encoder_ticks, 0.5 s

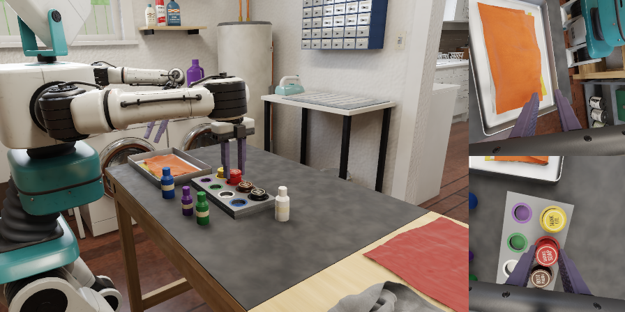R joints 94 34 -96 88 -86 86 -33, 509 -166 59, 0 0 -100, 100 -5 0, 44. L joints 94 39 -98 74 -60 109 -52, 420 236 108, -55 -11 -83, -83 4 55, 32. Torso joints 318. Base. Camera -97 -976 448, 57 76 -31, 79 -61 -3
3116,2434,951,3053,1066,3024,1673,44,3123,2486,936,2885,1368,3294,1458,32,318,0,0,2048

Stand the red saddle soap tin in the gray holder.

3108,2430,945,3053,1055,3017,1677,41,3123,2487,936,2885,1369,3294,1458,32,318,0,0,2048
